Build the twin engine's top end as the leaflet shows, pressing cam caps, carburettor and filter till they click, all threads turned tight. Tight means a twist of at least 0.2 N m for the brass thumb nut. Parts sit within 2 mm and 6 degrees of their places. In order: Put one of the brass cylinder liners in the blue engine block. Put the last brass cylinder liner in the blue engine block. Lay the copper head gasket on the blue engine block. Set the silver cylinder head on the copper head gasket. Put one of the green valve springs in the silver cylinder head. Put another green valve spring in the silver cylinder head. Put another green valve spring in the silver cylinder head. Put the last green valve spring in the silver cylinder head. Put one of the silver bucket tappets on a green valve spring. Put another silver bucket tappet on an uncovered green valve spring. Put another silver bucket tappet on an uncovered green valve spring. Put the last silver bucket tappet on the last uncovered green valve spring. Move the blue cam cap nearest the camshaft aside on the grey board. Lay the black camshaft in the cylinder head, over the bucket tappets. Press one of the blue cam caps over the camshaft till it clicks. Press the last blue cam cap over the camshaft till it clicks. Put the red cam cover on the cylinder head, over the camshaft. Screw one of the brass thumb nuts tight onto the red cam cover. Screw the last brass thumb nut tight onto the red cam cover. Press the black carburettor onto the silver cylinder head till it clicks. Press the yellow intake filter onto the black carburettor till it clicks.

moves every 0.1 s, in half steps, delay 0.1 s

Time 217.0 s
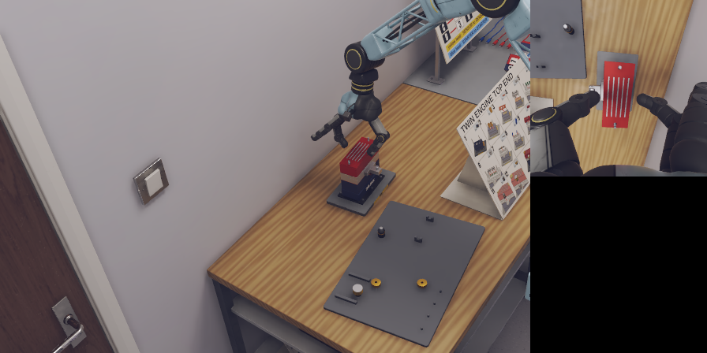C540 R523810640486598485416496555061t500456669i530622659m500541671r470621660e601673589

Ri500504496
hold
hold
R500494491t500503495i500503497m500497495
R500488479t500505492m500495492
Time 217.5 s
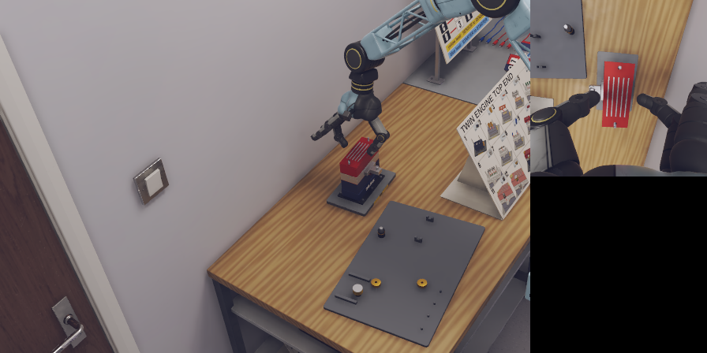C540 R522810640486598485416496555061t500457669i530622660m500541671r470624657e601673588

R501484456503490501500m500496493
R500486434505478502500m500497494
R499492409508462502500t500501498
R500498397511448503500t500501498
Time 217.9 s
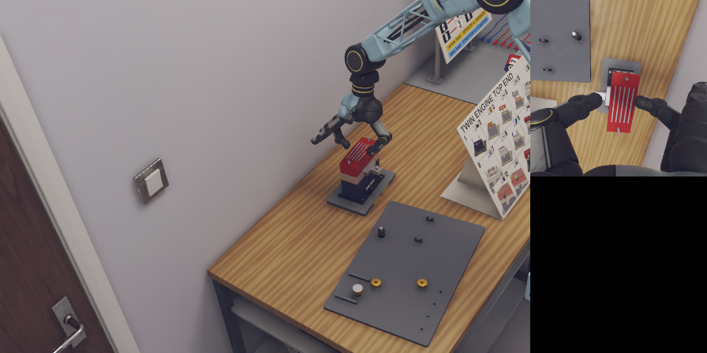C540 R522807632486598485413495549050t500462661i530621660m500535662r470624657e602669584

R499502391511440503500t500500502m500498499
R499506391511438503500t500502503i500501499m500494498r500497503
R499510391510438501500t500500499i500504497m500501500r500501500
R500514390510438501500t500500498i500505496m500502501
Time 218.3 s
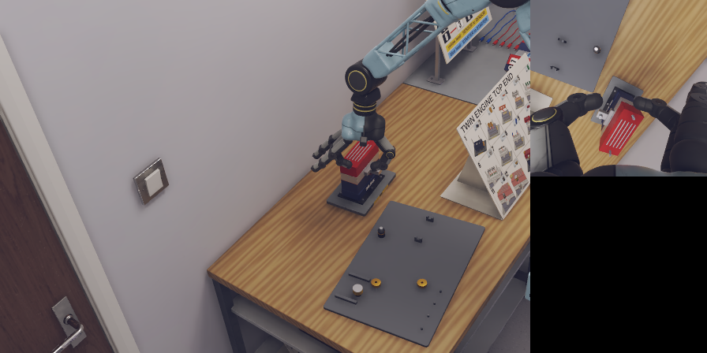C540 R522808611489599489401490512046t500463660i530621661m500532659r470624657e604661576

R501518392510438501500i500504496
R500520394510438501500
R499522395509438500500i500502498
R499526395509438500500i500503497
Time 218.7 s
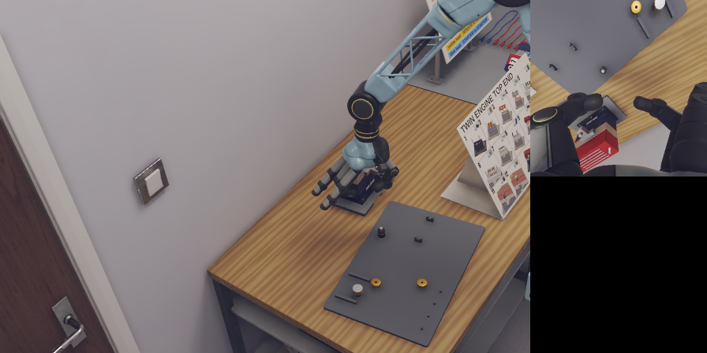C540 R522811590492599492406490468047t500463658i530622659m500534660r470625657e602658569

R499532395508438498500i500505496
R500536397506438499500
R501544399506438499500i500502498
R499552404506438499500
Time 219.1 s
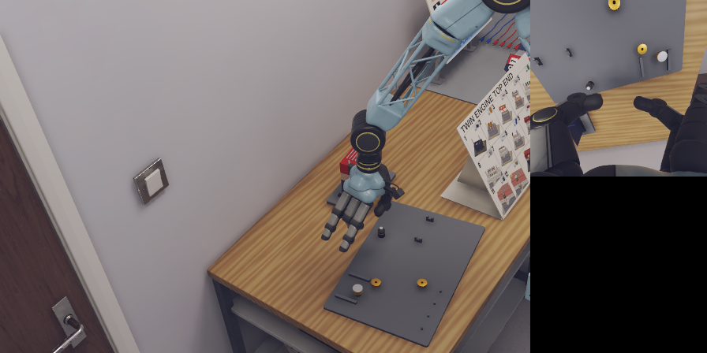C540 R522817569496600495429494430048t500463658i530625657m500534660r470625657e596658564

R500560410507438496500
R499568420505440497500
R500568443505448497500
R500562463503462498500
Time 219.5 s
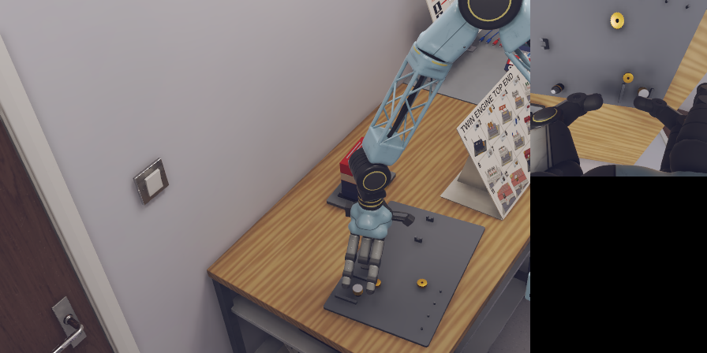C540 R522829551499600499465498406048t500463658i530625657m500534660r470625657e584663559

R501548481502478499500
R501534490
R502518499500498500500
R501508502
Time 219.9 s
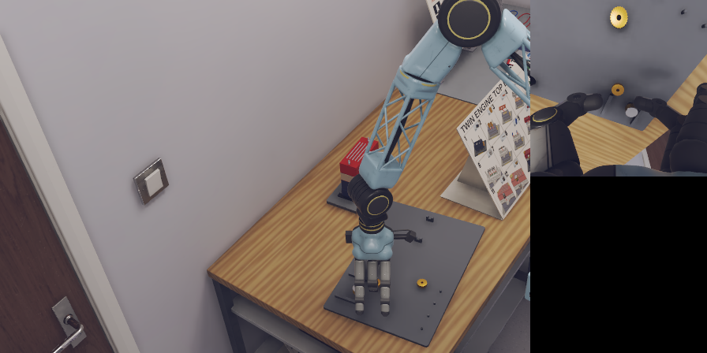C540 R522840545500600500483500401048t500463658i530625657m500534660r470625657e576669557

hold
R500500500
hold
hold
hold
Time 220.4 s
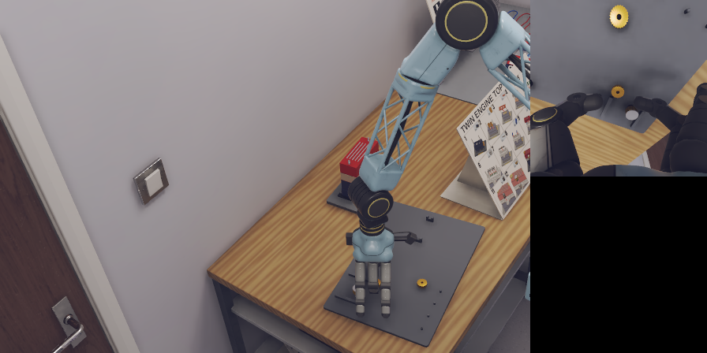C540 R522841546500600500483500401048t500463658i530625657m500534660r470625657e575670557

R500510500t500503500m500496500
R500520500t500505500m500495500
R500532500m500495500
R500534500m500495500
R503530501t500505500m500495500
